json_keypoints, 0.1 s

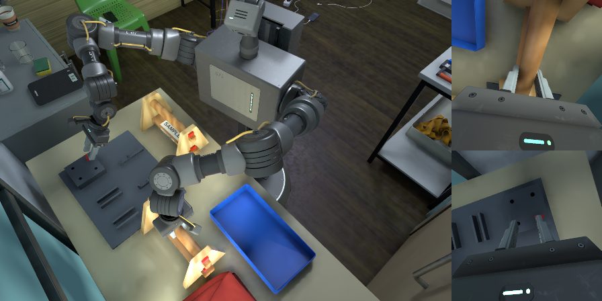R 581 -337 897, 54 -14 -83, -27 -96 -1, 38. L 614 133 920, 0 0 -100, 98 -19 0, 32. Base. Camera 810 467 1880, -45 -34 -83, -60 80 0
{"right": {"points": [516.2, -319.9, 996.7, 588.6, -309.3, 897.4, 573.1, -364.6, 896.8]}, "left": {"points": [614.0, 132.6, 1039.7, 639.2, 127.8, 919.6, 587.9, 137.8, 919.8]}, "base": [0.0, 0.0, 0.000]}

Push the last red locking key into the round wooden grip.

{"right": {"points": [522.3, -333.8, 990.4, 590.0, -330.8, 887.2, 567.8, -383.9, 887.2]}, "left": {"points": [614.0, 132.3, 1039.6, 634.6, 128.8, 919.5, 592.5, 137.0, 919.7]}}
